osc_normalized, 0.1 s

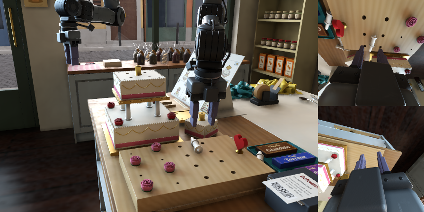R 250 -290 1007, 0 0 -100, -53 -85 0, 37. L 493 276 908, -13 -6 -99, 46 -89 0, 41. Base. Camera 1190 357 1182, -91 -27 -32, -29 96 0

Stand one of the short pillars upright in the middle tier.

[0.000, 0.000, 0.000, 0.000, 0.000, 0.000, 0.22, 0.015, -0.007, -0.063, -0.004, 0.010, -0.009, 0.13, 0.000, 0.000, 0.000]
